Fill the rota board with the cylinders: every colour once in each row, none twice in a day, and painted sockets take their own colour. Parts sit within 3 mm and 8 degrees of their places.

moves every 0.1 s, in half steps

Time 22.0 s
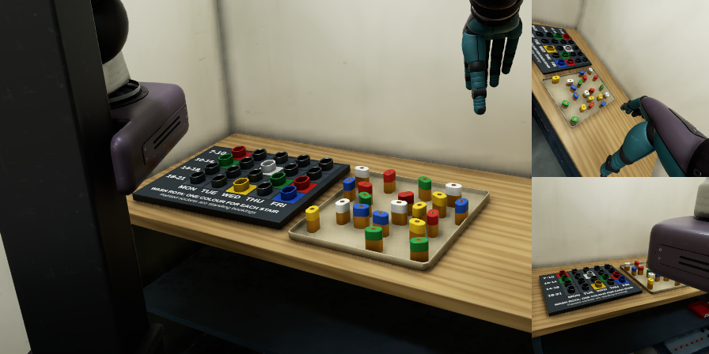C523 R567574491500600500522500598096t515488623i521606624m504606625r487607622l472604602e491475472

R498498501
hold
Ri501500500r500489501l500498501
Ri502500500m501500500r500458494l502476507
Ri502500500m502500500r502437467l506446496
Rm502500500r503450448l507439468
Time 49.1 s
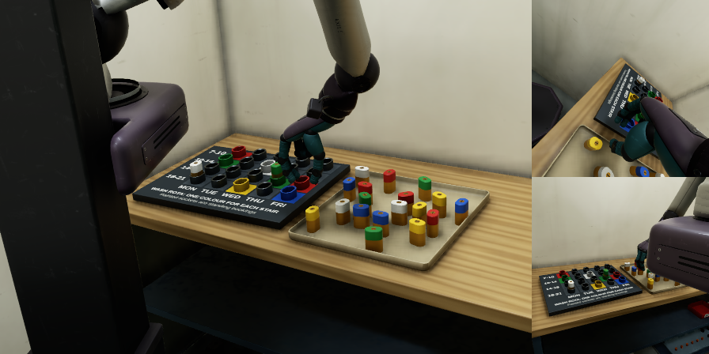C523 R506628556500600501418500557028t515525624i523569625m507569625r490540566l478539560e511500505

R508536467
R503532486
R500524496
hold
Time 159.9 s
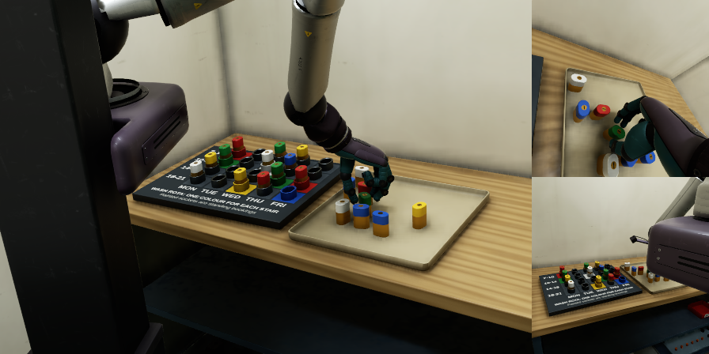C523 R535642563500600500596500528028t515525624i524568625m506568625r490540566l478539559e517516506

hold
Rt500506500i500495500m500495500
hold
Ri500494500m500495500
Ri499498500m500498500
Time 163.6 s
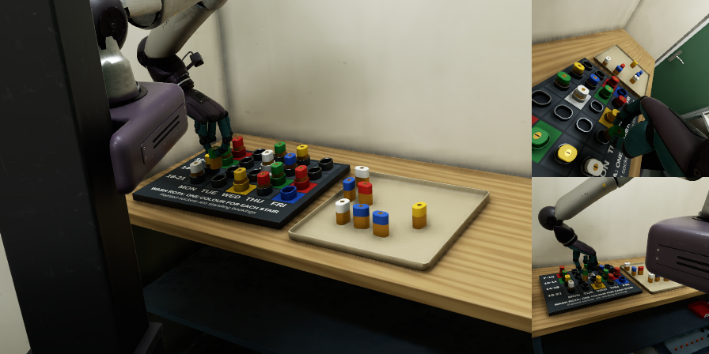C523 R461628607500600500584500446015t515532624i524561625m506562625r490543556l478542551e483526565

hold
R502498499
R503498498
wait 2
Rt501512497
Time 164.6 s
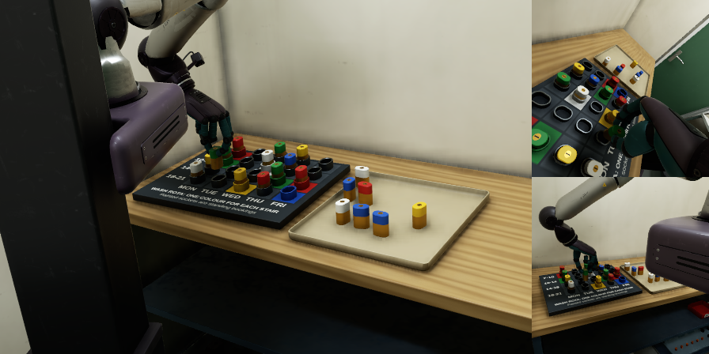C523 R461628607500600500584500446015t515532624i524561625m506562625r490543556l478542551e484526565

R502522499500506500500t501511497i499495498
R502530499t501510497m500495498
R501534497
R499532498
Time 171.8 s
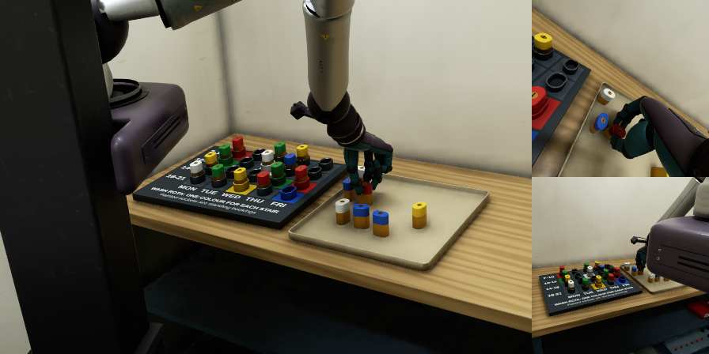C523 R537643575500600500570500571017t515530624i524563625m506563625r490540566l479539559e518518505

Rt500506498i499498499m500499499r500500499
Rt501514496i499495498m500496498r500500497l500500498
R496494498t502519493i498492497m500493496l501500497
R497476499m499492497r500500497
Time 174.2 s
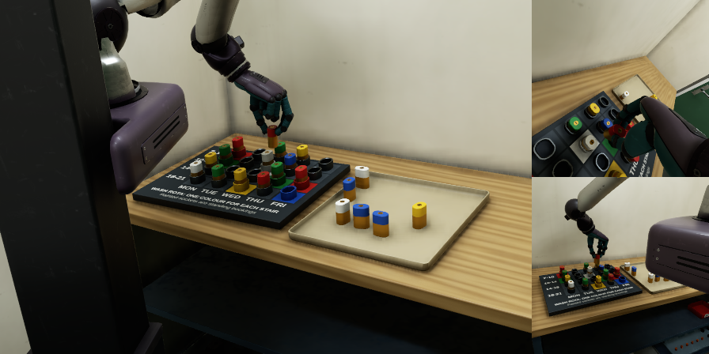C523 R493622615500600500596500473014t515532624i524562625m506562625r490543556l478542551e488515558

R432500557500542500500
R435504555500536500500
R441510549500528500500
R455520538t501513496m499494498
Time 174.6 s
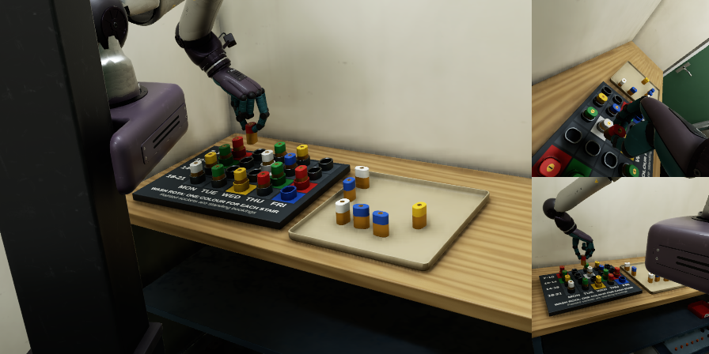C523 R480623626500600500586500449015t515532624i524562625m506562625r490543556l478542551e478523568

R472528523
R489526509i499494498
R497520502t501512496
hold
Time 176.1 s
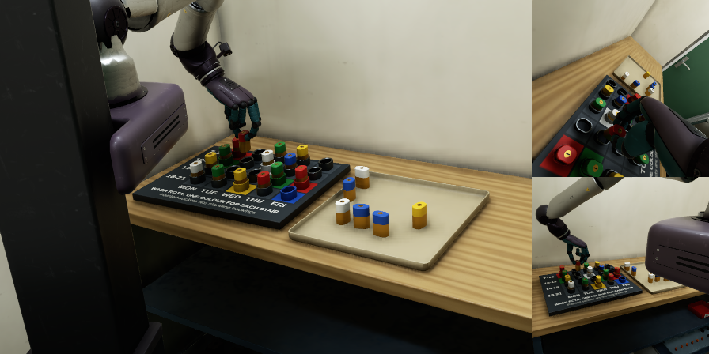C523 R476629629500600500584500446015t515532624i524562625m506562625r490543556l478542551e473529571

R501532497
R501534497
R501532497
R501530497
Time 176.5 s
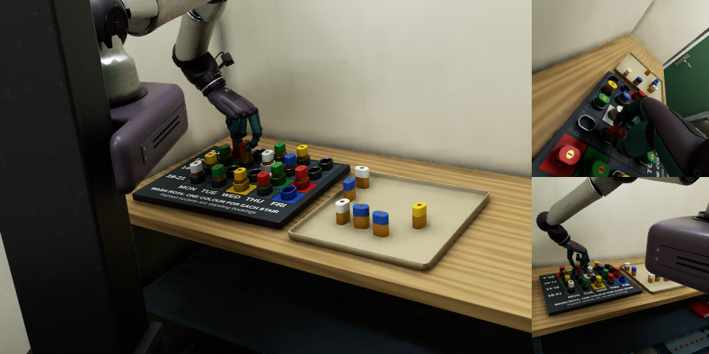C523 R476635630500600500584500445015t515532624i524562625m506562625r490543556l478542551e472534572

R501528497
R501528497
R501518497
hold
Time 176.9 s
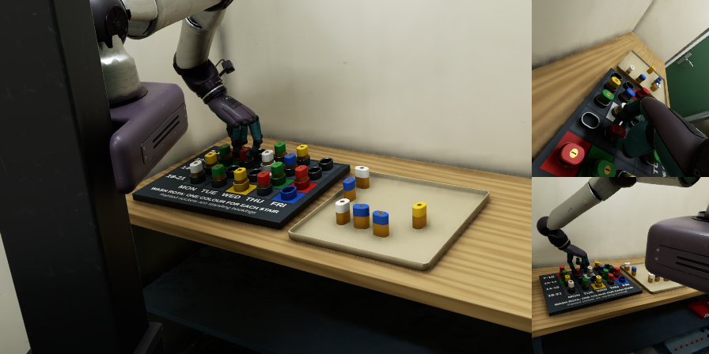C523 R476639630500600500584500445015t515532624i524562625m506562625r490543556l478542551e471537573

hold
hold
Rt500507498i499497499m500497499
Rt500501500i500501500m500500501
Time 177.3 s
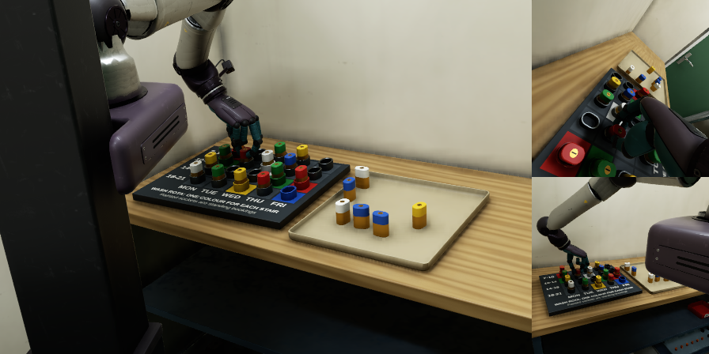C523 R476639630500600500584500445015t515531624i524562625m506562625r490543556l478542551e471537573

R501498497t500498500i500502500m500502500
R501490497t500496500i500504500m500504500
R502470496t500496500i500504500m500505500
R504450491500498500500m500503500
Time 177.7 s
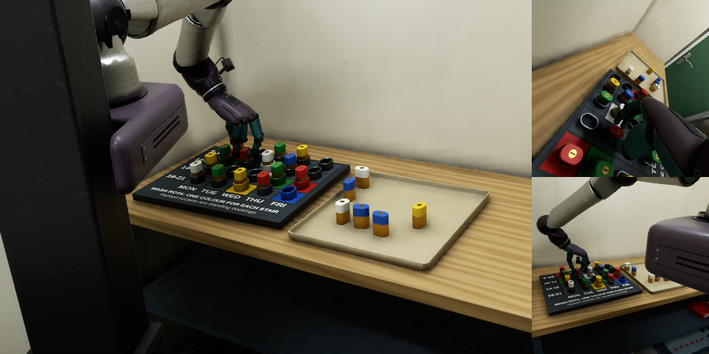C523 R476637630500600500584500445024t515527624i524566625m506567625r490543556l478542551e472536572

R518440472500488500500i500503500m500502500r500499502l500499503
R534440448500476500500t500499500r500498506e560426457
R552456425500466500500t500499500r500499504l501497504
R561472409500458500500r500497504l501499504
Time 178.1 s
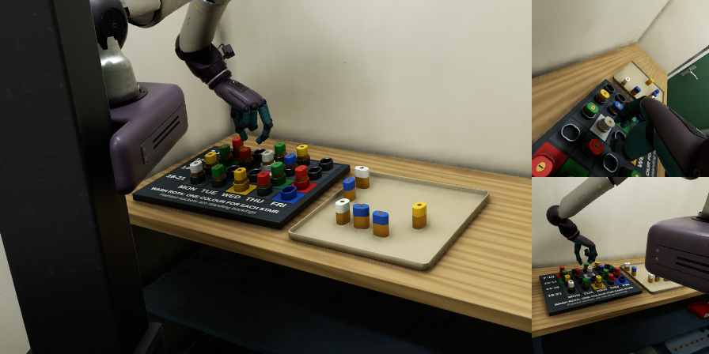C523 R483628621501600500591500458027t515526624i524568625m506568625r490541561l479539555e481524566

R567488404498454501500r500498504l500499504
R566496402498452501500
R566498402500452500500l500500502
R567498401500452500500m501501500r500500502
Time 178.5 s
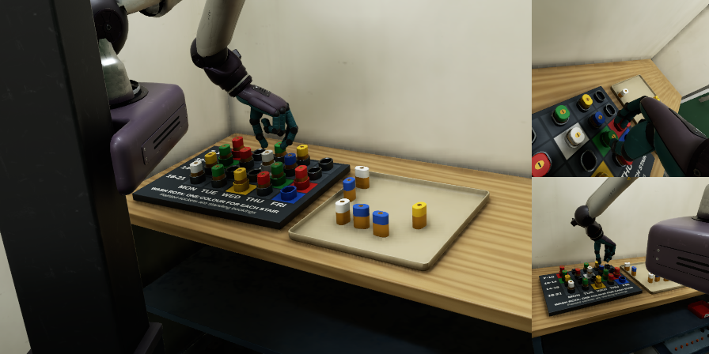C523 R495627604501600500599500486027t515526624i524568625m506568625r490539564l478539559e492512553

R568498401500454500500l501500501
R566498399500454500500r500501501e546454412
R565498400500454500500e544458408
R565498400500452500500e539462404
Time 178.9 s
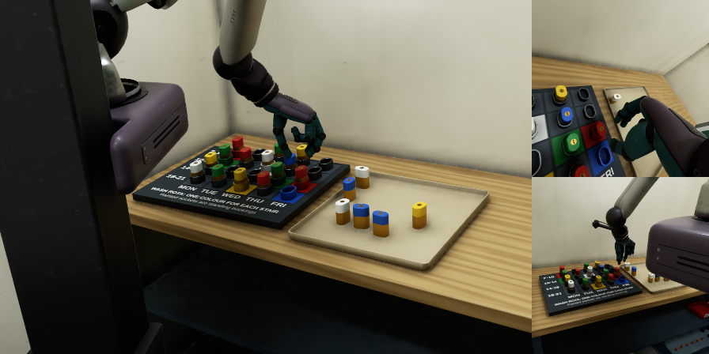C523 R507627587500600500599500514027t515526624i524568625m507569625r490540566l479539559e501503538

R564500403500452500500e535464402
R566500402500452500500e531470395
R566498402500454500500e530474386
R565498400500454500500e528482379
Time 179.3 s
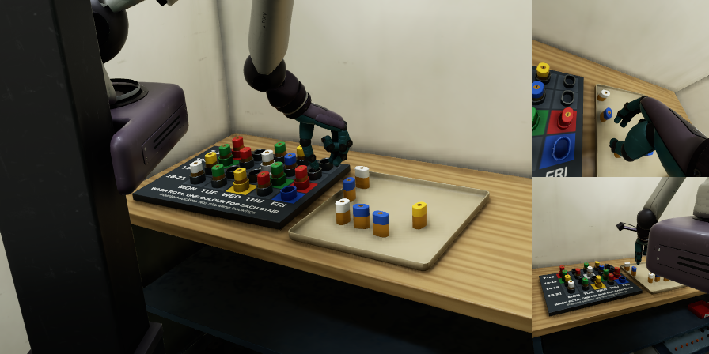C523 R519627570500600500591500542027t515526624i524568625m507569625r490540566l479539559e507498520

R563498401500452500500e523488372
R563500401500452500500e520496362
R564502403500452500500e514506354
R564504403500454500500
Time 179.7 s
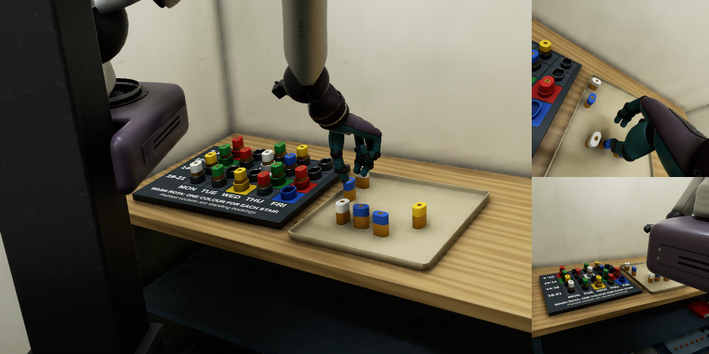C523 R530627554500600500575500566027t515526624i524568625m507569625r490540566l479539559e510496497

R558512412500462500500
R549522424500472500500
R534530448502484499500
R519536469
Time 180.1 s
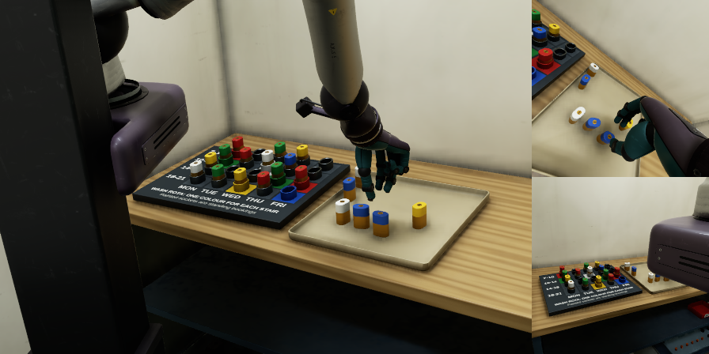C523 R538631541500600500563500577027t515526624i524568625m507569625r490540566l479539559e511502477

R507532489
R501524497
hold
hold
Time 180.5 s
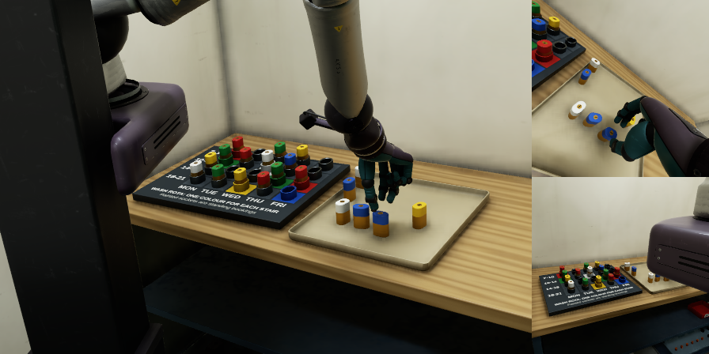C523 R539635541500600500563500578027t515526624i524568625m507569625r490540566l479539559e513508474

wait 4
R497500502
hold
hold
R496498500
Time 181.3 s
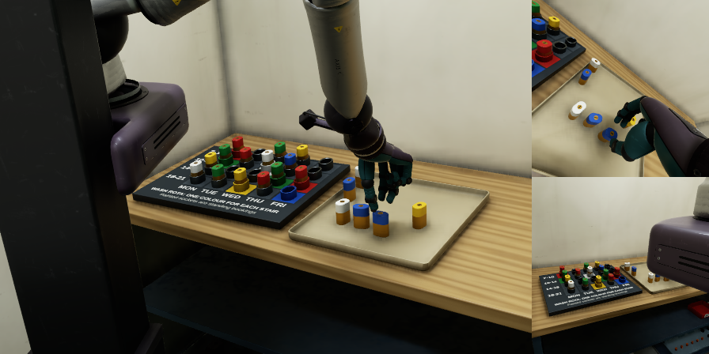C523 R539635541500600500563500577027t515526624i524568625m507569625r490540566l479539559e513508474

hold
R497498499
hold
R499506498
R497516499
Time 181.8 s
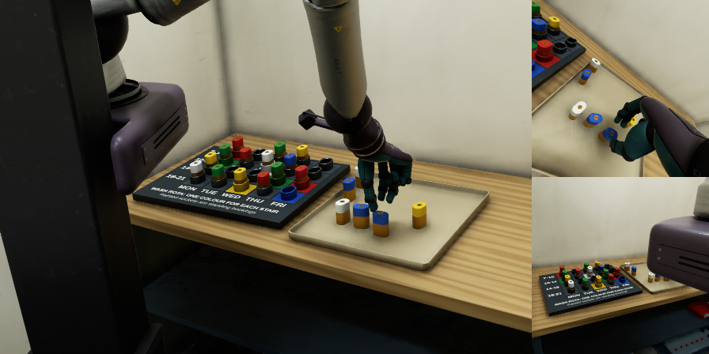C523 R539636541500600500563500577027t515526624i524568625m507569625r490540566l479539559e513508474

R497526499
R497530499
R497530499
R498524501
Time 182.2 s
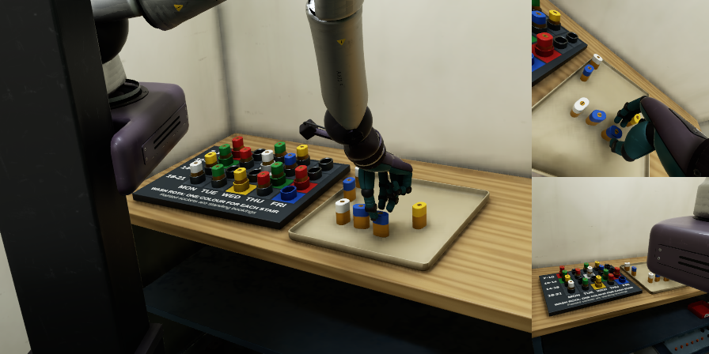C523 R539641541500600500563500577027t515526624i524568625m507569625r490540566l479539559e515513474

R498518501
hold
hold
hold
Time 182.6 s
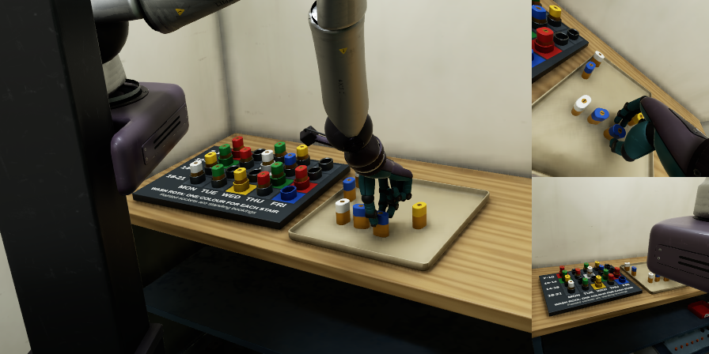C523 R539643541500600500563500577027t515526624i524568625m507569625r490540566l479539559e515515474

hold
Rt500504500i500496500m500495500
hold
Rt500504500i500496500m500495500
Rt500504500i500496500m500495500
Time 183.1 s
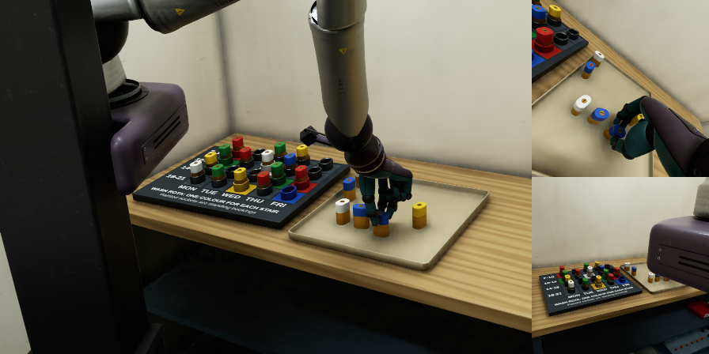C523 R539643541500600500563500577019t515530624i524564625m507564625r490540566l479539559e515515474

Ri500496500
Rt500503499i499499499m499499499
Rt501511496i499496498m499496497r500500498l500501498
Rt502518493i498493497m499493496r500500497l501500497
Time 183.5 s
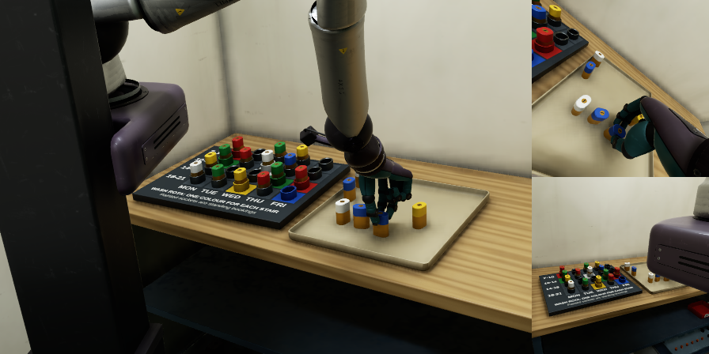C523 R539643541500600500563500577015t515532624i524563625m506562625r490540565l479539558e515515474

R497486499t502518494i499492498m500492497r500500497l501500497
R497464499i499491498m500491497r500500497l501500498
R495436503500498500500i499490497r500500497l500500498
R490412511500492500500t501517494m499490496r500500497l500500498
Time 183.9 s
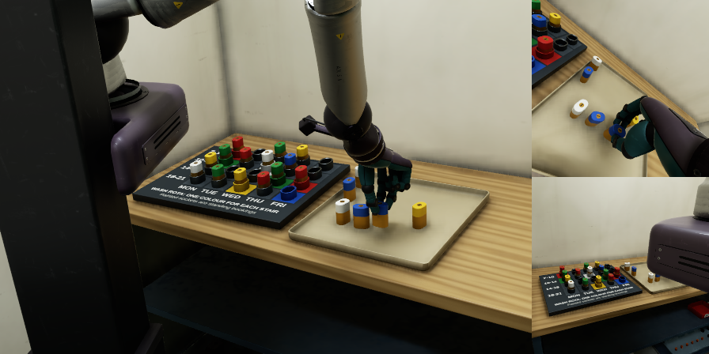C523 R539636541500600500563500578014t515533623i524562625m506562625r490540561l479539555e514510474

R481408531500482500500r500500497l500500498
R470424554500470500500
R457450574498460501500m500491496r500501498l500501498
R451472588500454500500
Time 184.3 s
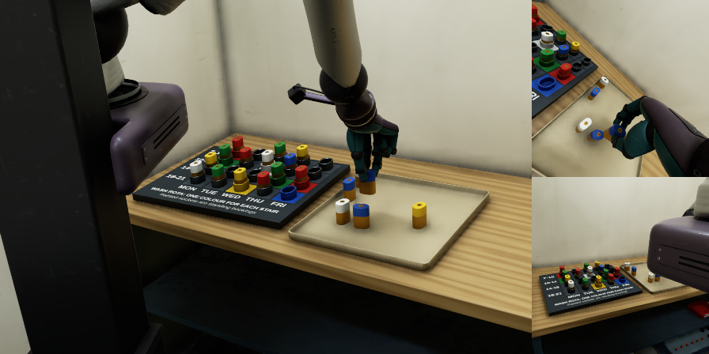C523 R533624551500600500547500588014t515533623i524562625m506562625r491540558l479540553e510499478

R447484592500452500500
R446492595500452500500i498492497r499501499l500501499
R445496593500454500500
R444496595500454500500
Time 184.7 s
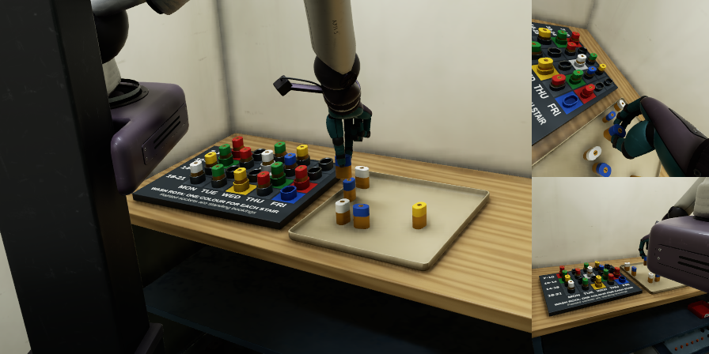C523 R524623567500600500520500598014t515533623i523562625m506562625r490541557l478541552e512500487

R445496593500454500500t501517494r500501499l500501499
R444496595500452500500
R445498593500452500500
R446496595502452499500
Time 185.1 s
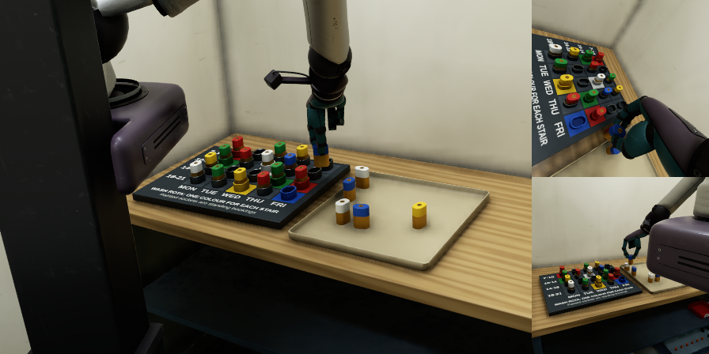C523 R515623584500600499491501600014t515533623i523562625m506562625r490542556l478542551e514504497

R445496593503454501500e507534567
R445496593503454501500e504536571
R445496593500454500500e500536575
R445496593500452500500
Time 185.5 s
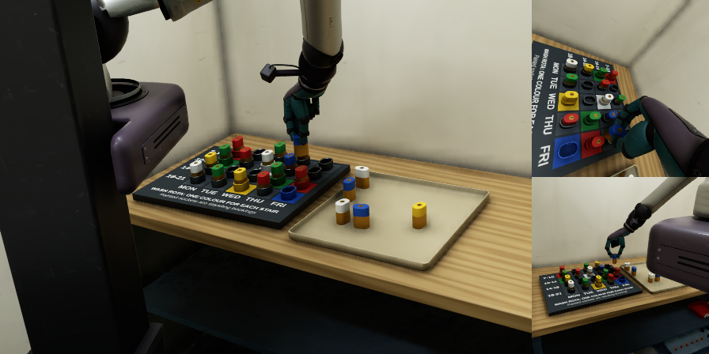C523 R506623601500600500464500593014t515533623i523562625m506562625r490542556l478542551e515511509

R447496592500452500500
R444496592500454500500
R445496593500454500500
R445496593502454499500t500518494i499491497r500501499
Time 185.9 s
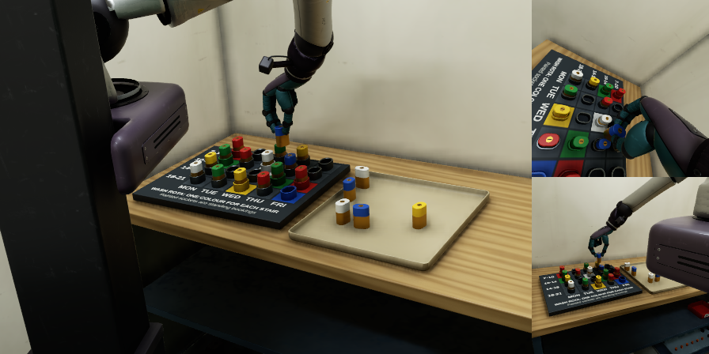C523 R496622617500600499439501579014t515533623i523562625m506562625r490542556l478542551e513519524

R445496593503454501500
R447496592501454502500
R448500587500458500500
R451506580500466500500
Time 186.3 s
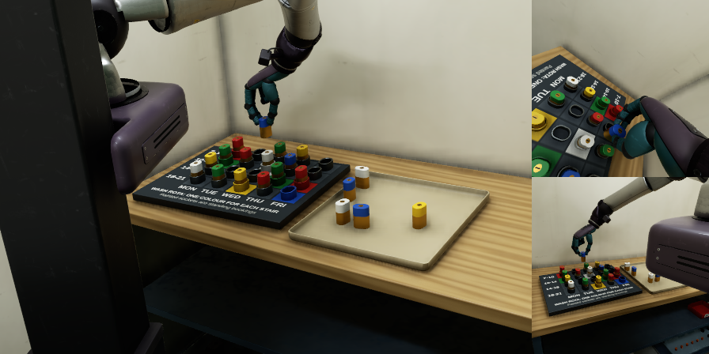C523 R487622634500600500420500560014t514532624i523562625m506562625r490543556l478542551e507529540

R460516563502478499500
R473524543t501517494
R486526523
R494522509
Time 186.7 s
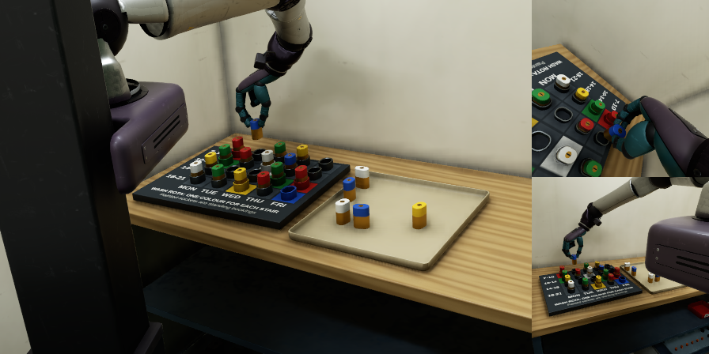C523 R483627641500600500416500554014t514532624i523562625m506562625r490543556l478542551e500536550

R497516502
hold
Ri499492498
hold
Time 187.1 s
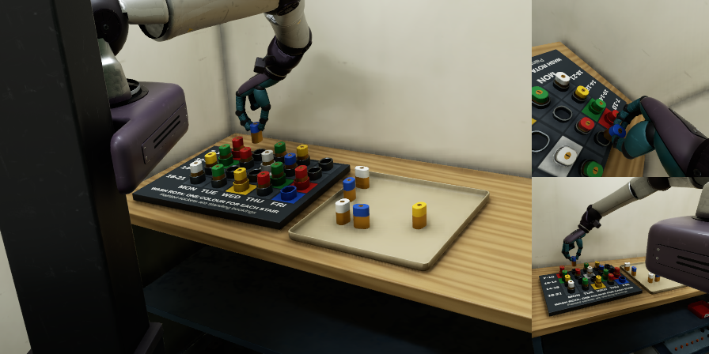C523 R483628642500600500416500554014t514532624i523562625m506562625r490543556l478542551e500538551

hold
hold
Rt501516495
R500498496
hold
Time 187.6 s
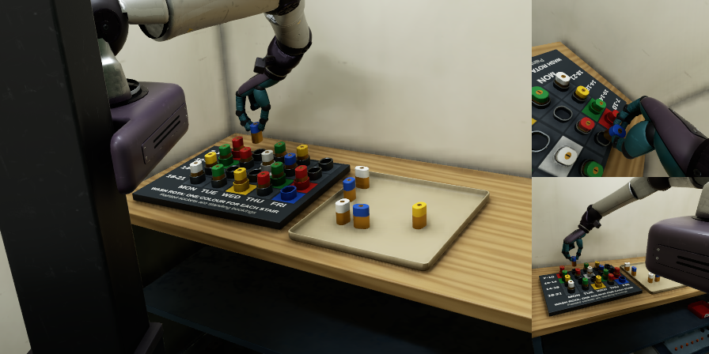C523 R483628641500600500416500554014t514532624i523562625m506562625r490543556l478542551e500538551

hold
R501496497t501515495i499494498m500492497
hold
hold
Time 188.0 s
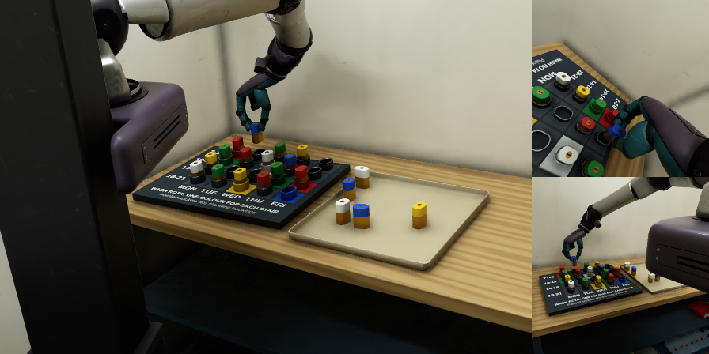C523 R483628641500600500416500554015t514532624i523562625m507562625r490543556l478542551e500537550

R498510497
R498522497500502500500
R498532497
R499534498
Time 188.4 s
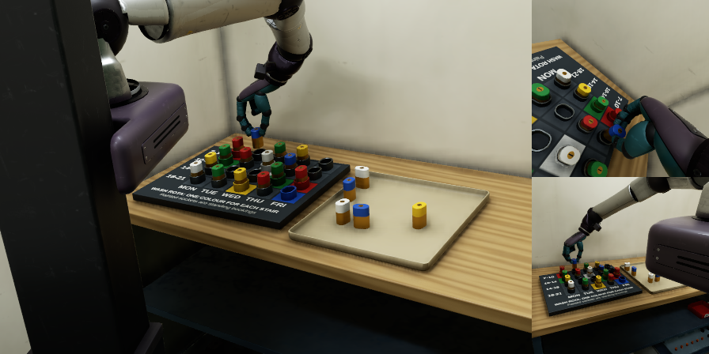C523 R483632641500600500416500555015t514532624i523562625m507562625r490543556l478542551e500540551

R499534498
R499530498
R498530497
R499526498
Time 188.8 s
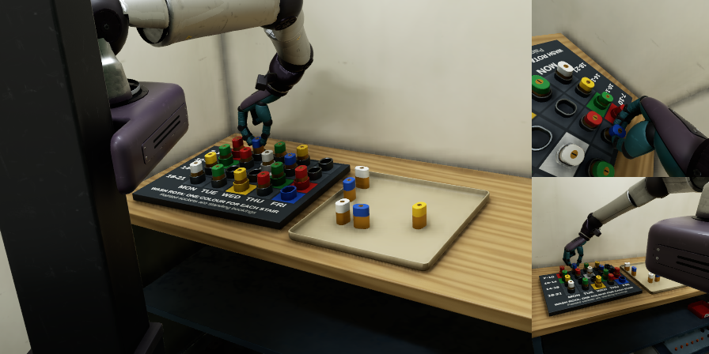C523 R483638641500600500416500555015t514532624i523562625m507562625r490543556l478542551e498544552

R498518497
hold
hold
R498504497t501512497i500495499m499494498
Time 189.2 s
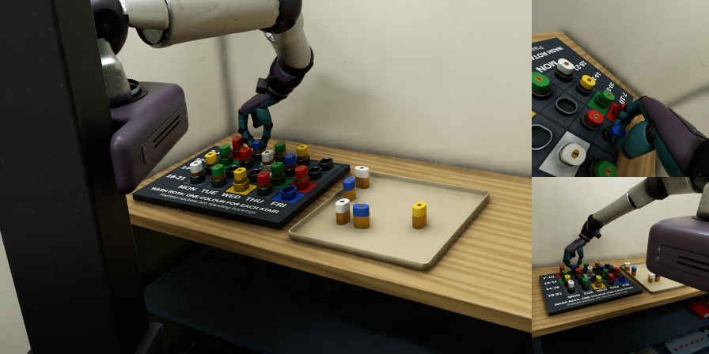C523 R483639641500600501416500555014t514532624i523561625m507562625r490543556l478542551e498545552

R498502497t500504499i500498499m500498499
R498498497t500499500i500501500m500501500
R498492497t500497500i500504500m500503500
R500472496t500496500i500505500m500504500
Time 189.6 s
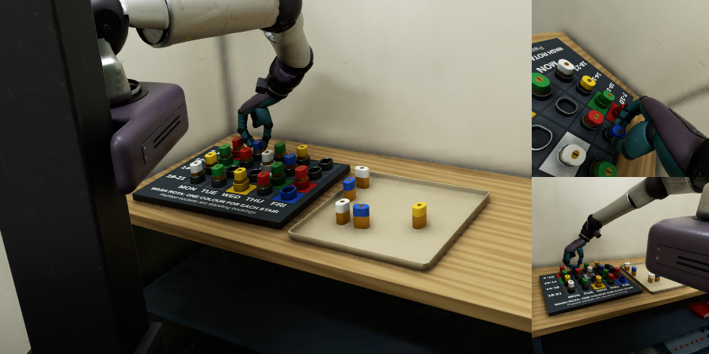C523 R483639641500600500416500555020t514529624i524564625m506564625r490543556l478542551e498545552

R502452492500502500500
R513438473500512500500m500503500r500499502l500499501
R527440445500522500500t501499500i500501500m500502500r500499504l501498503
R542454417500534500500t501499500i500501500m500502500r500498507l501498506
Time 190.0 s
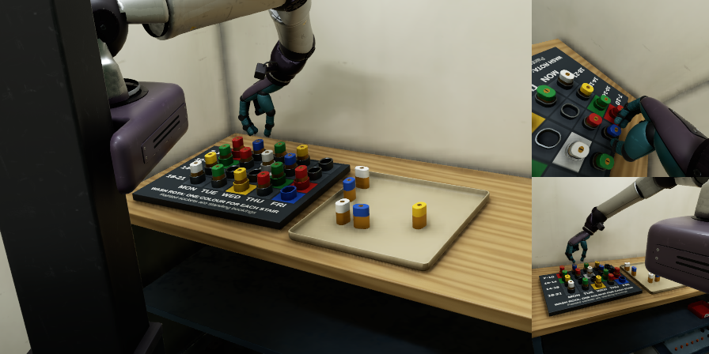C523 R486629636500600500421500562025t514527624i524567625m507567625r490542558l478541553e503536547

R550472400498540501500i500501501l500499504
R556488389498544501500r500500503e551440393
R556496387500546500500r500500502l500500502e543450392
R556498387500546500500r500500502
